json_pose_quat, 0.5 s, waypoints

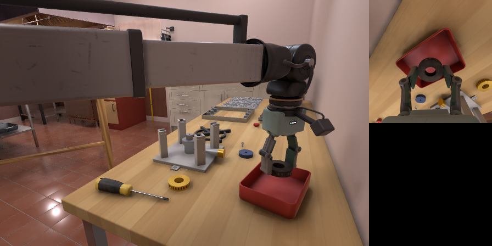R 712 -509 75, 0 0 -100, -71 71 0, 57. Base. Camera 239 -508 311, 85 44 -28, 44 -90 -4
{"arm": {"position": [0.712, -0.509, 0.075], "rotation": [0.001, -0.383, 0.924, 0.001], "gripper": 0.057}, "base": [0.000, 0.000, 0.000]}

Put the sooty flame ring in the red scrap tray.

{"arm": {"position": [0.711, -0.508, 0.033], "gripper": 0.048}}
